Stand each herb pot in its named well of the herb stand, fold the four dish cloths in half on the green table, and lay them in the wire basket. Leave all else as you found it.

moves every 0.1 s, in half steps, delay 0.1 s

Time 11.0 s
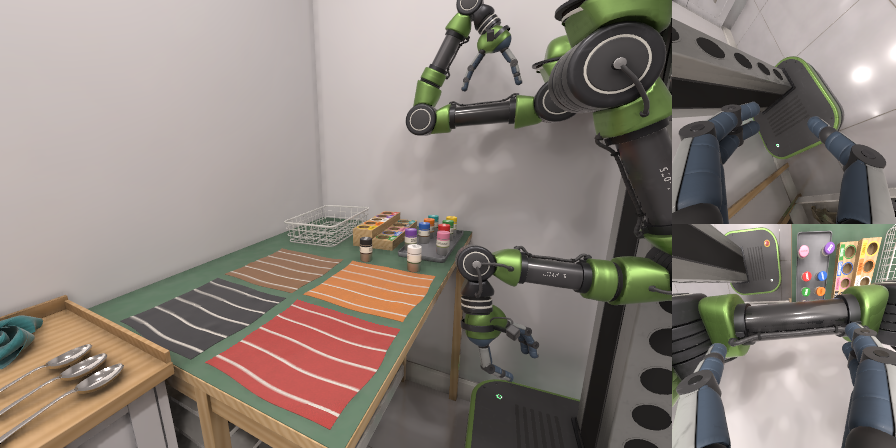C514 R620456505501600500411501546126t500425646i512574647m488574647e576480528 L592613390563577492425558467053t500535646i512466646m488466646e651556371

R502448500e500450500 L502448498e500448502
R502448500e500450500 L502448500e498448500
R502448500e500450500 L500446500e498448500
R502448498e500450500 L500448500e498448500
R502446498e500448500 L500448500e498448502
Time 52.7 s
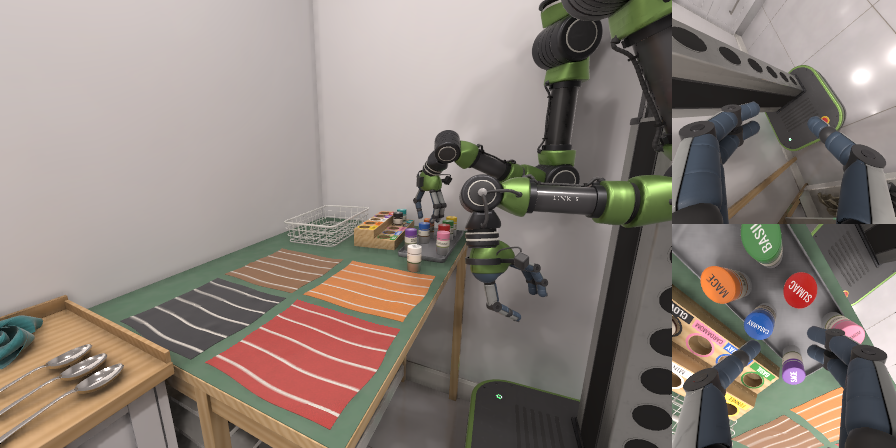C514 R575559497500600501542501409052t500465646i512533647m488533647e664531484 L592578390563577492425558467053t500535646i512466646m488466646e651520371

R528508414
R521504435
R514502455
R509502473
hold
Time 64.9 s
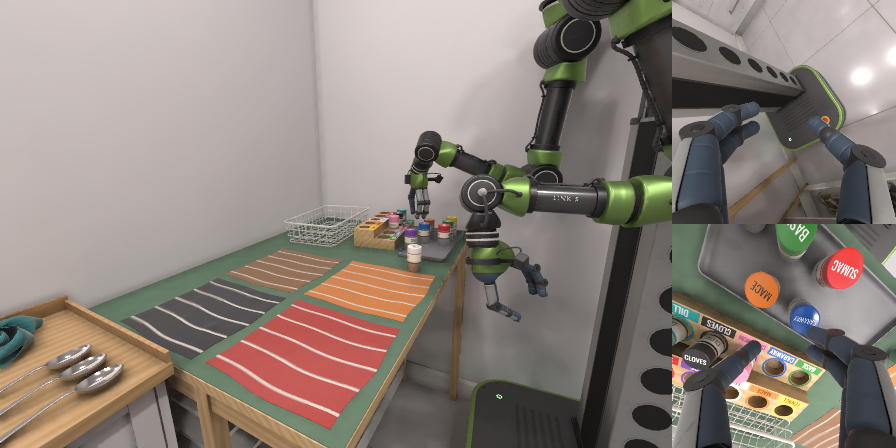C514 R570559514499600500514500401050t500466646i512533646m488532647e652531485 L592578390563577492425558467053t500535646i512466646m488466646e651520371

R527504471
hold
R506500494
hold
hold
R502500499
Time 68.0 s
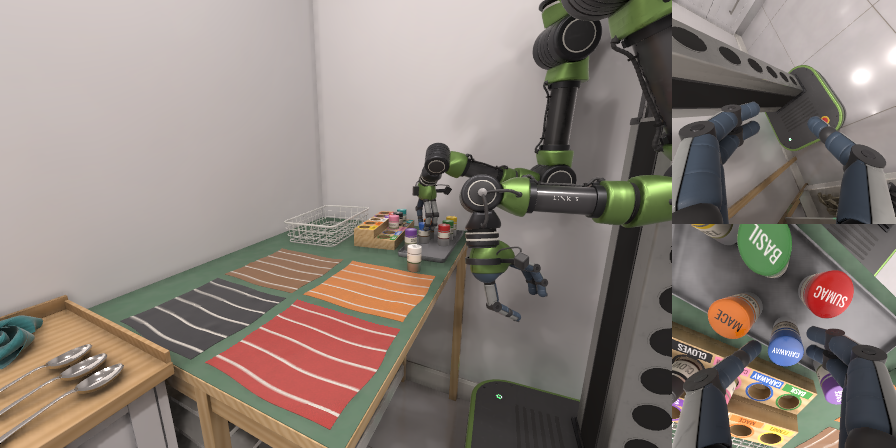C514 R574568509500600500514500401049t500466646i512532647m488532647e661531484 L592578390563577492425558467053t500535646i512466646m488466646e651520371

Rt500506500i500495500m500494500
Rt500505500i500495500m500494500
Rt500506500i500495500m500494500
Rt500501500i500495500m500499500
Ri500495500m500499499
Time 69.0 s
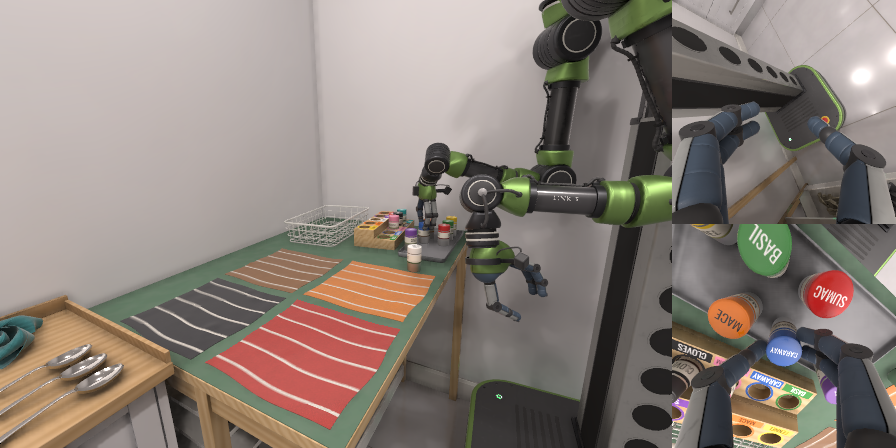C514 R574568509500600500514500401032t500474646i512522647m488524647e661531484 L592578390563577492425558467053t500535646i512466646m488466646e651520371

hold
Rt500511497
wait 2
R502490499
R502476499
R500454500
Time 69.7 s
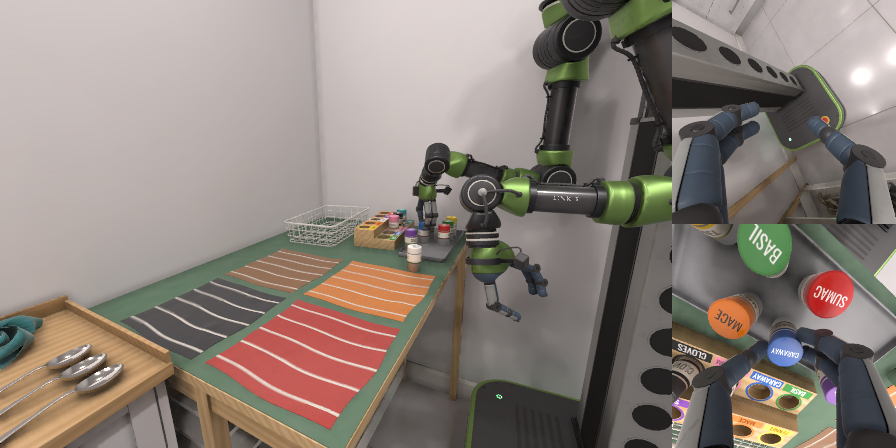C514 R574567509500600500514500401030t500476645i512521646m488524647e661531484 L592578390563577492425558467053t500535646i512466646m488466646e651520371

R498434501
R486424504
R469426510
R438448522
R412472532
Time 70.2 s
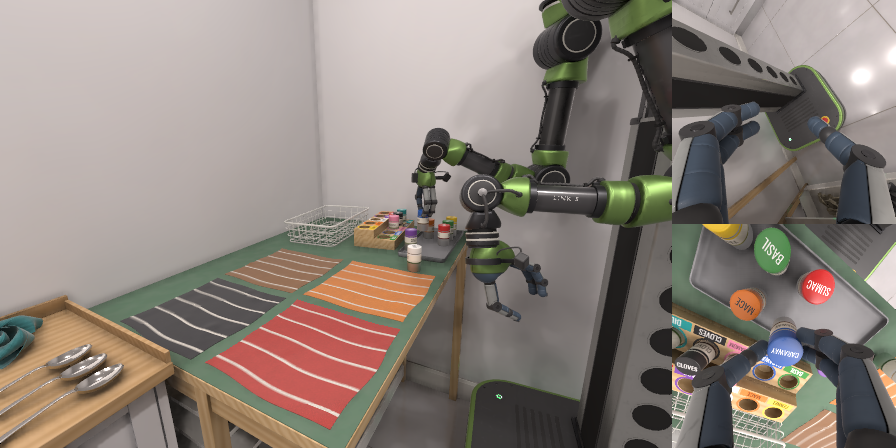C514 R571554510500600500514500401030t500476645i512521646m488524647e652531485 L592578390563577492425558467053t500535646i512466646m488466646e651520371

R394492538
R390498539
R404506535
R424512526
R454520517
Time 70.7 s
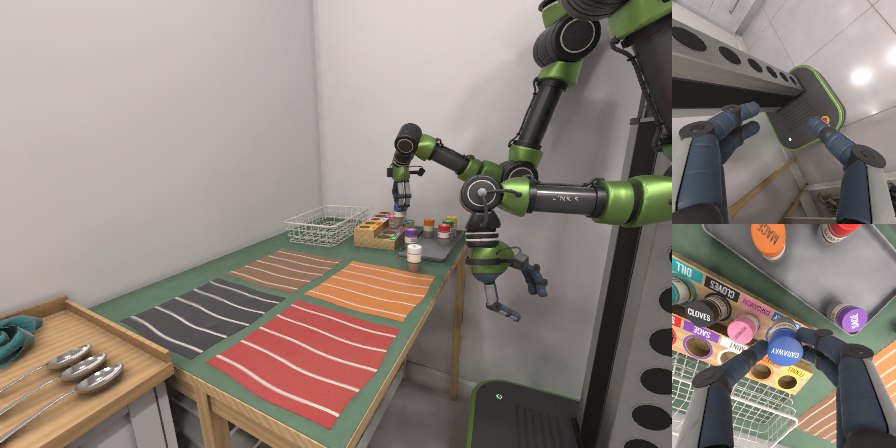C514 R550553517500600500514500401030t500476645i512521646m488524647e631527488 L591578390563577492425558467053t500535646i512466646m488466646e651520371

R479522508
R496518500
R502510499
hold
hold
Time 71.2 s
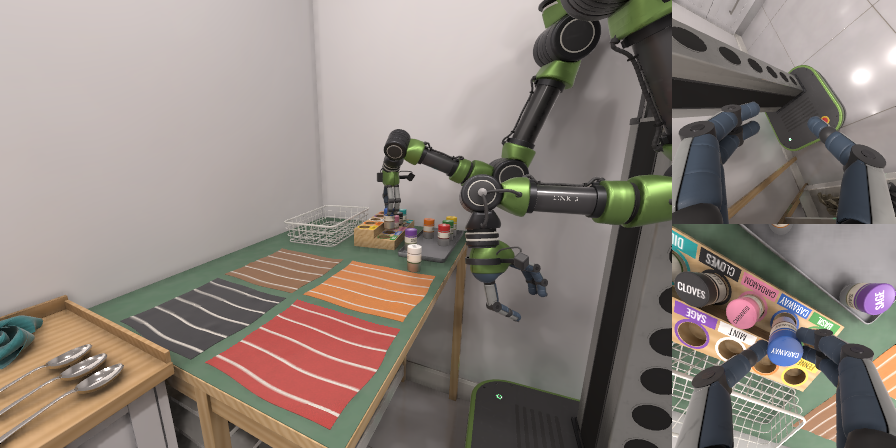C514 R546556519500600500514500401030t500476645i512521646m488524647e630526489 L592578390563577492425558467053t500535646i512466646m488466646e651520371

hold
R504504500
R506508498
R506516498
R503518498
R502522499
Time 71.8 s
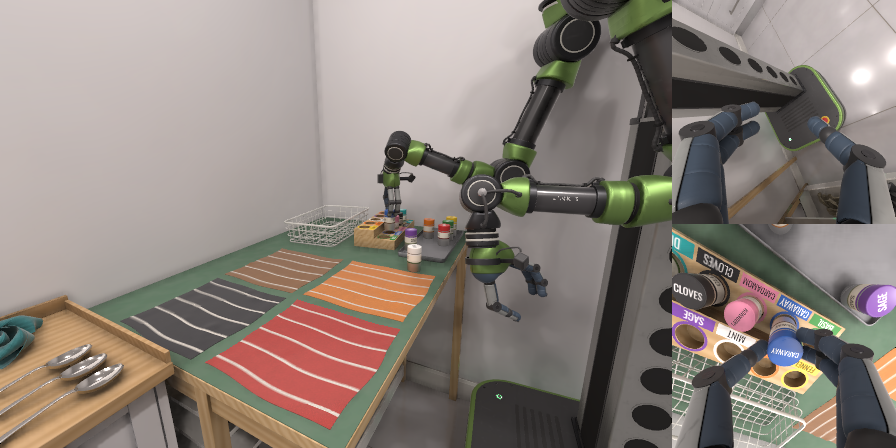C514 R546558519500600500514500401030t500476645i512521646m488524647e631526489 L592578390563577492425558467053t500535646i512466646m488466646e651520371

R502522499
R502524499
R502522499
R502520499
R503516501
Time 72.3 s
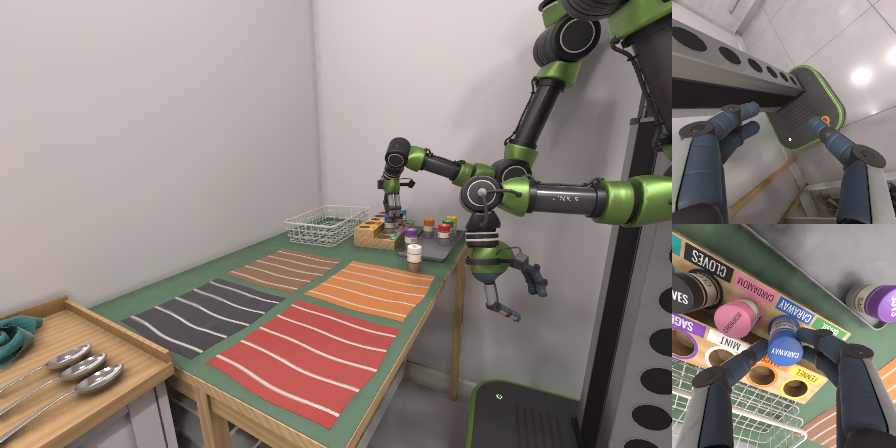C514 R546563519500600500514500401030t500476645i512521646m488524647e632527488 L591578390563577492425558467053t500535646i512466646m488466646e651520371

R503510501
hold
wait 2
Rt500507498i500494498m500492498
Rt500503499i500498499m500497499
Rt500499500i500501500m500501500
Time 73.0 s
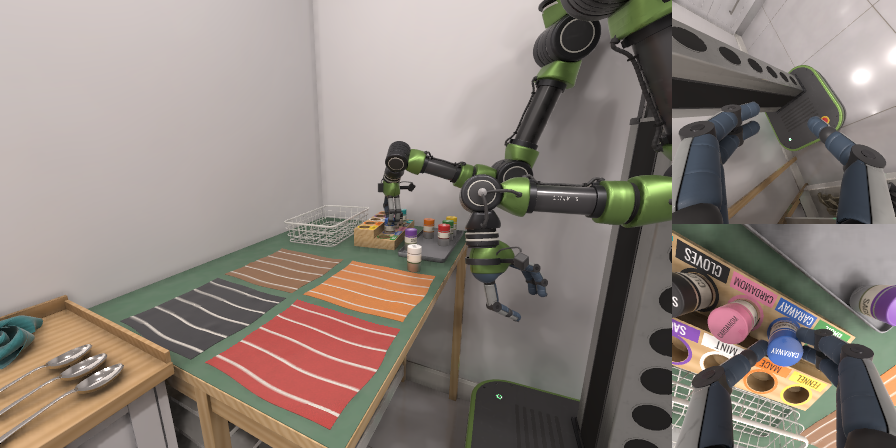C514 R546565519500600500514500401031t500475645i512522646m488524647e632527488 L592578390563577492425558467053t500535646i512466646m488466646e651520371

Rt500498500i500502500m500502500
Rt500497500i500503500m500503500
Rt500496500i500504500m500504500
Rt500495500i500507500m500505500
Rt500497500
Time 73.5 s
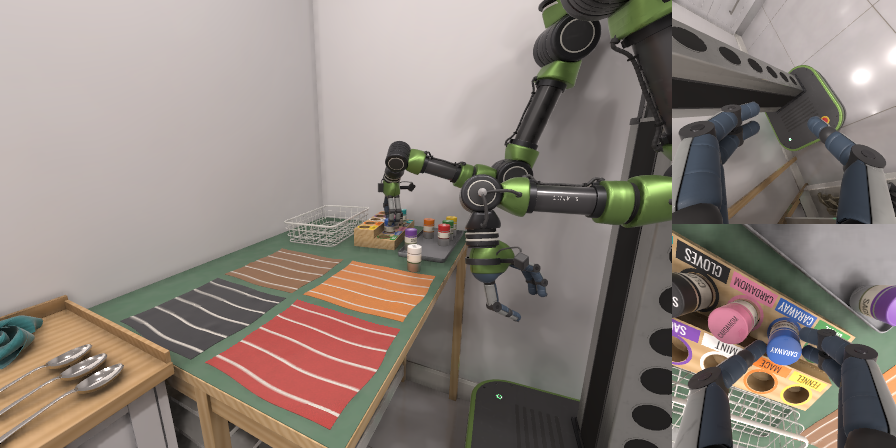C514 R546565519500600500514500401039t500471645i512525646m488528647e632527488 L592578390563577492425558467053t500535646i512466646m488466646e651520371

R502500499m500502500
hold
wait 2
R502490499t500497500i500503500m500503500
R503478501
R504456500
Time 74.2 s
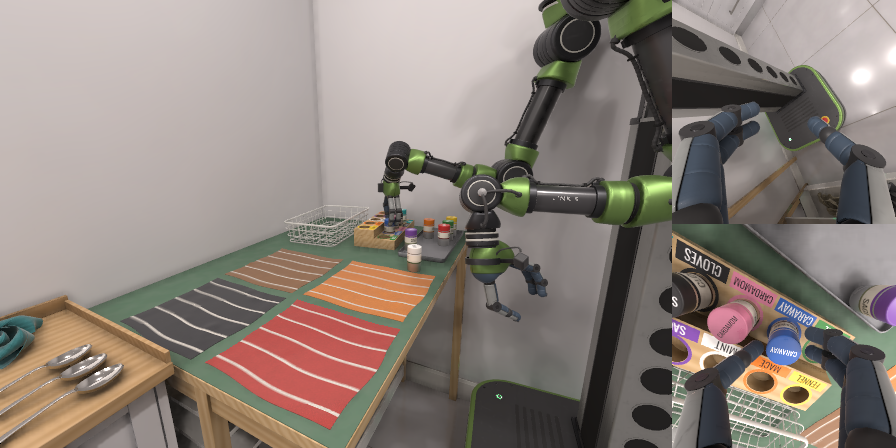C514 R546565519500600500514500401047t500468645i512531646m488531647e632527488 L592578390563577492425558467053t500535646i512466646m488466646e651520371

R512444500m500501500
R540450496500494500500
R571468493500490500500
R601490488500484500500
R617502487500482500500
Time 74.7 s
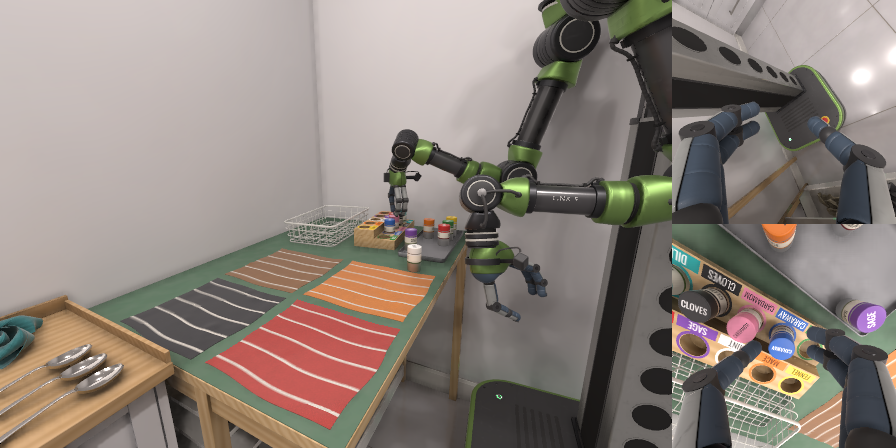C514 R556556518499600500519500402050t500466645i512533646m488533647e640529487 L591578390563577492425558467053t500535646i512466646m488466646e651520371

R626508487500482500500
R627510488501482497500
R626512487501482497500
R622512487499482498500
R610510487500484500500
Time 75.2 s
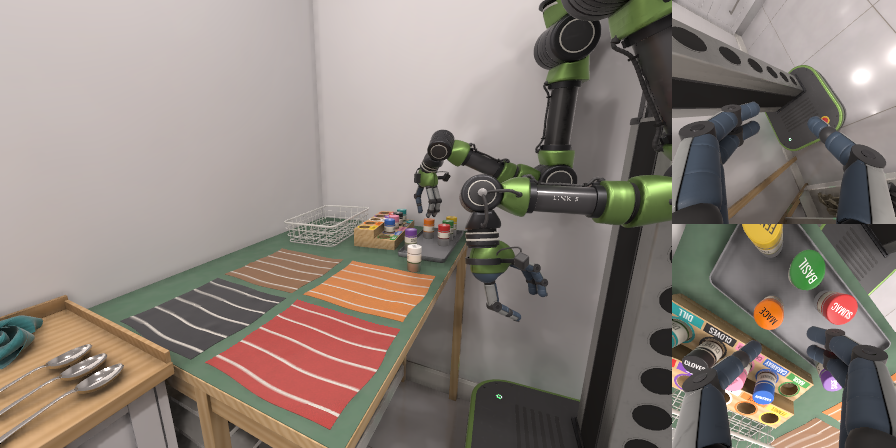C514 R582558515500600500532500405050t500466645i512533646m488533647e667531483 L592578390563577492425558467053t500535646i512466646m488466646e651520371

R592508489500486500500
R568506492500490500500
R546504495500492500500
R524502497
hold
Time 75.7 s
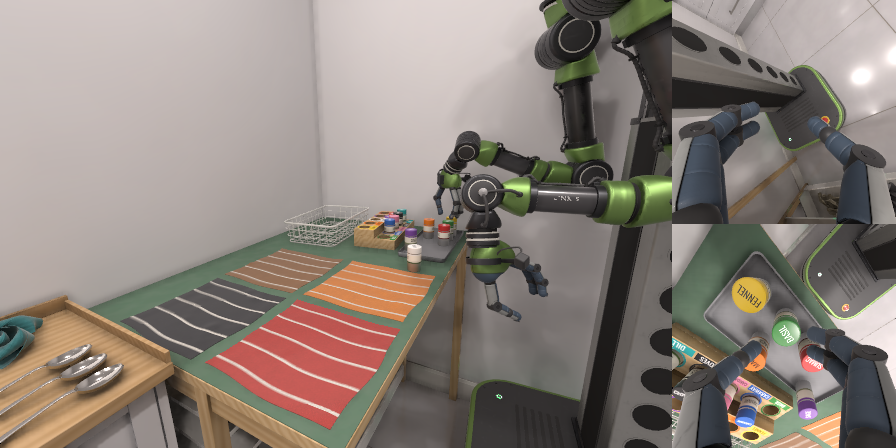C514 R596560514500600500539500408050t500466645i512533646m488533647e682528479 L592578390563577492425558467053t500535646i512466646m488466646e651520371

hold
hold
R503508501
R503516501
R506530501
R507536500
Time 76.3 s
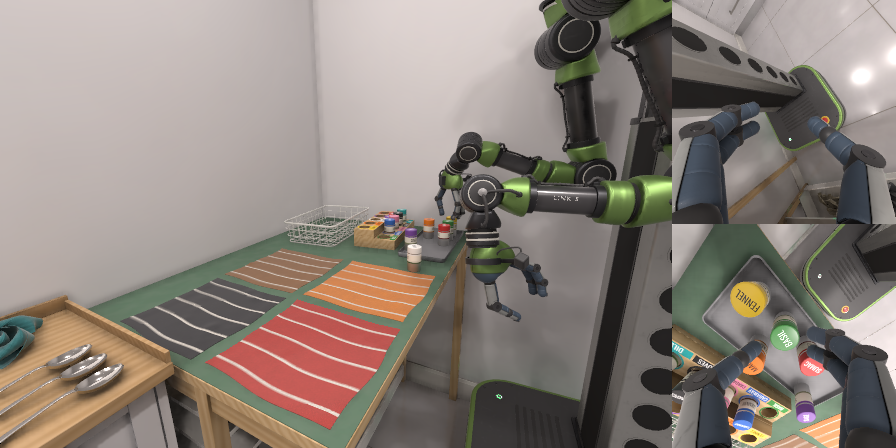C514 R596561514500600500539500408050t500466645i512533646m488533647e684527478 L592578390563577492425558467053t500535646i512466646m488466646e651520371

R507536500
R506530498
hold
hold
R500502500
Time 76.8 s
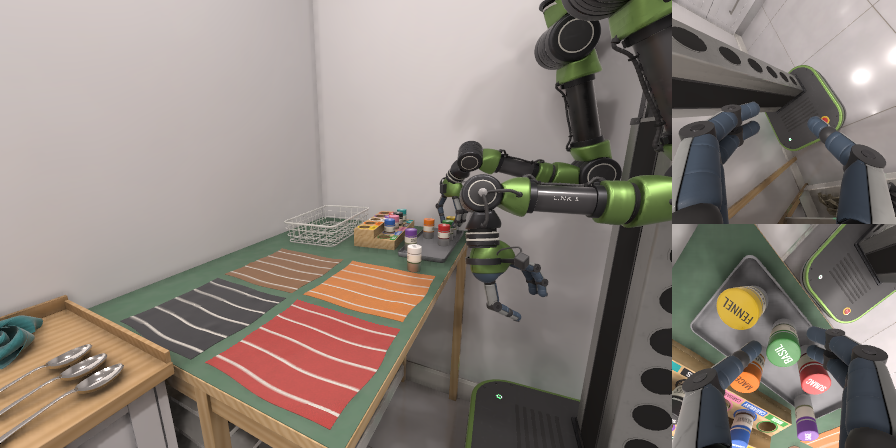C514 R598567514500600500539500408050t500466645i512533646m488533647e687526478 L592578390563577492425558467053t500535646i512466646m488466646e651520371

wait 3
Rt500504501i500496501m500495500
hold
Rt500505500i500495500m500495500
Rt500506500i500494500m500495500
Rt500506500i500494500m500495500
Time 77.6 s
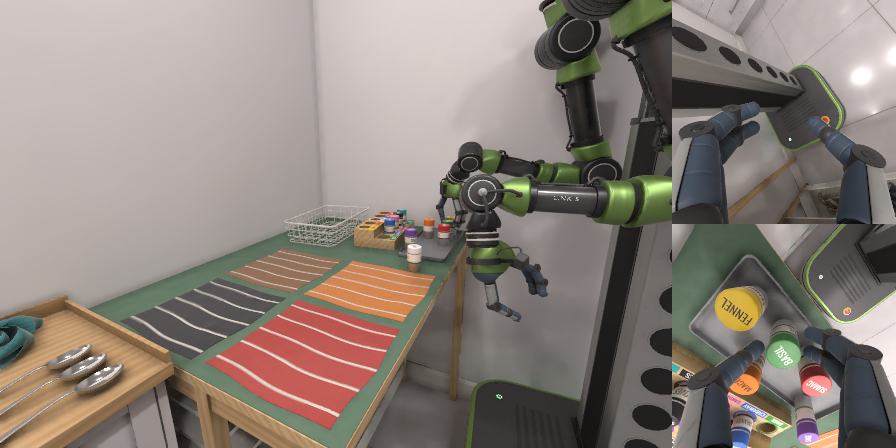C514 R598568514500600500539500408042t500470646i512530647m488529647e687526478 L592578390563577492425558467053t500535646i512466646m488466646e651520371

Rt500505500i500495500m500495500
Ri500494500m500495500
Rt500500499i500494500m500499500
Ri500494500
Ri500494500
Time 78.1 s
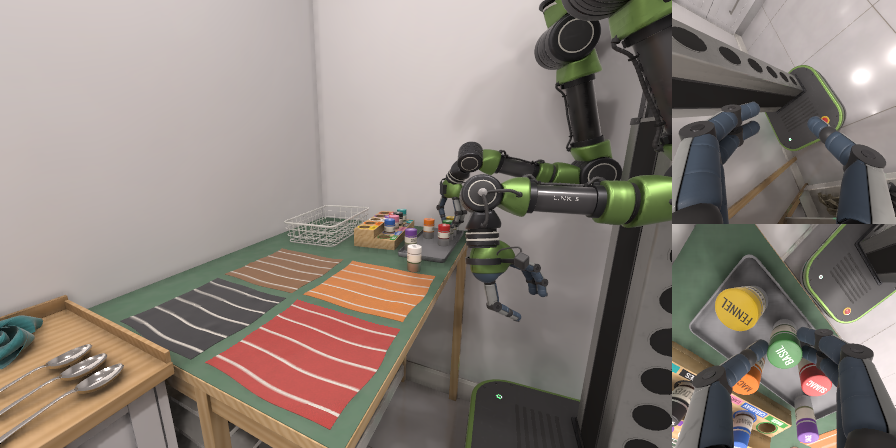C514 R598568514500600500539500408032t500474646i512521647m488525647e687526478 L592578390563577492425558467053t500535646i512466646m488466646e651520371

Ri500494500m500500499
Rt500500501i500499499m500498499
Rt500504499i500498499m500496499
Rt500508498i500496498m500493499
Rt500509497i500495498
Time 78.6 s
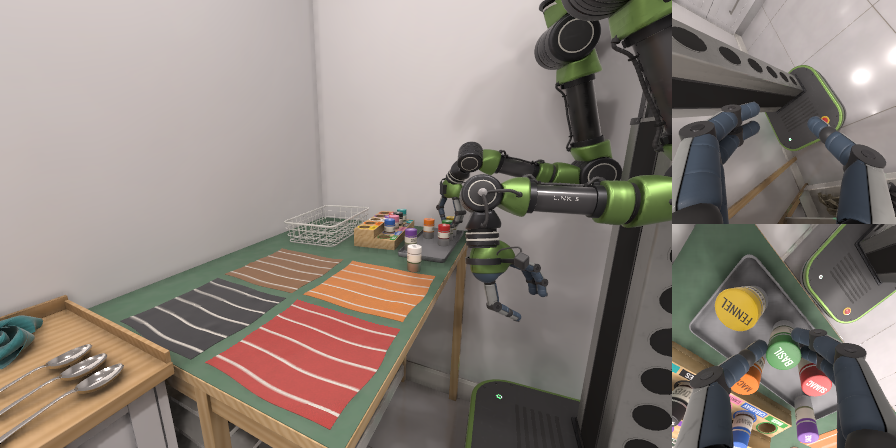C514 R598568514500600500539500408030t500473646i512517647m488525646e687526478 L592578390563577492425558467053t500535646i512466646m488466646e651520371

Rt500507498
Rm500492498
Ri500496499
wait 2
R500490500
R500478500
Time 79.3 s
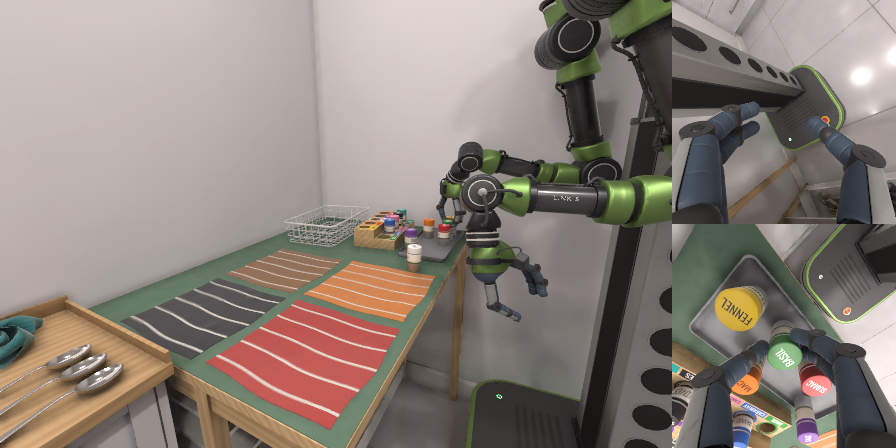C514 R598568514500600500539500408027t500475645i512515646m488524647e687526478 L592578390563577492425558467053t500535646i512466646m488466646e651520371

R500456500
R502438499
R502422499
R497414499
R483418496499502498500
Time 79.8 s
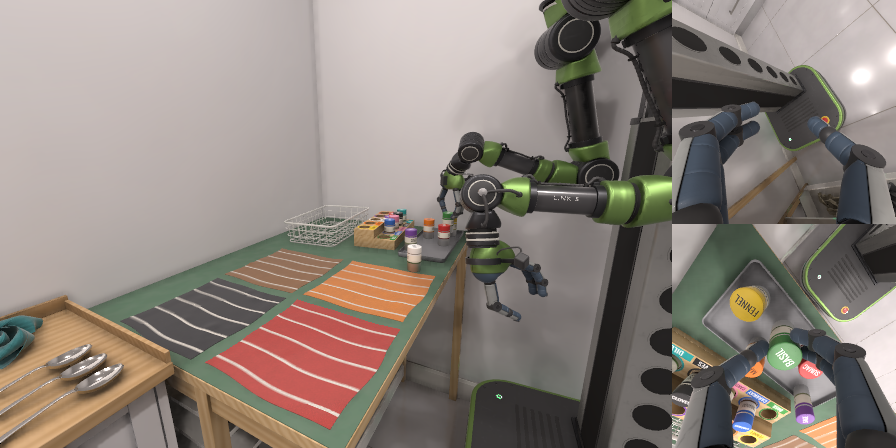C514 R598559514500600500539500408027t500475645i512515646m488524647e685527478 L592578390563577492425558467053t500535646i512466646m488466646e651520371

R464428495499504498500t500508498i500495498m500491497
R433454491499510498500t500509498i500494498m500490497
R407476488500512500500
R391492484500514500500m500490497
R382498482500514500500t500506499i500498500m500492498
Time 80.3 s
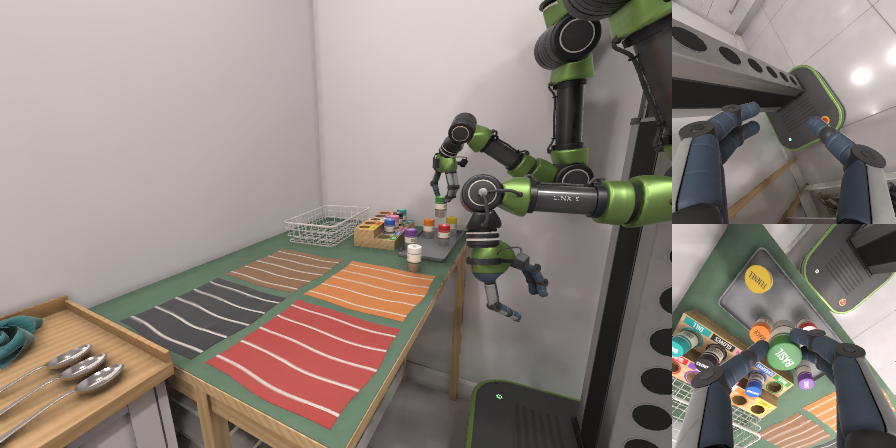C514 R588546512500600500535500406027t500476645i512514646m488524647e669530482 L592578390563577492425558467053t500535646i512466646m488466646e651520371

R382498482500516500500
R382498482500516500500
R382498482500516500500t500507498i500497499
R382498482501516502500t500506498
R385498483499514503500t500508498i500496499
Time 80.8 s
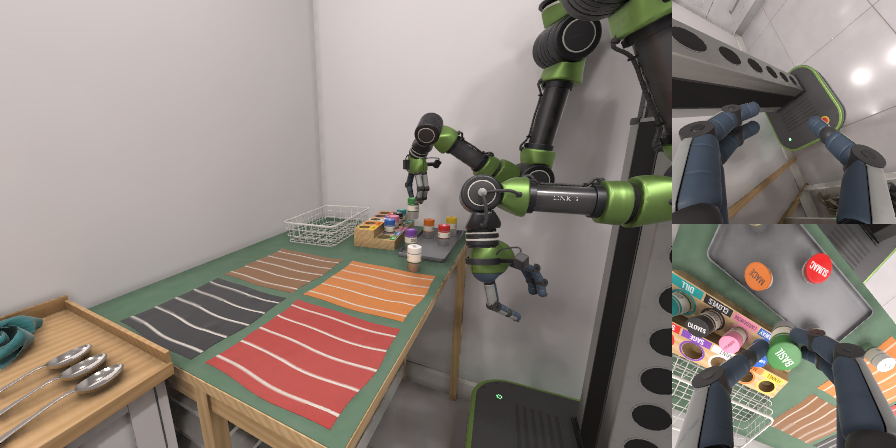C514 R563545509501600500524500403027t500475645i512515646m488524647e643530486 L592578390563577492425558467053t500535646i512466646m488466646e651520371

R392500483499514503500i500496498m500491497
R410510486498512501500t500510497i500495498m500490497
R431524489500510500500
R461540494
R483548496501502502500
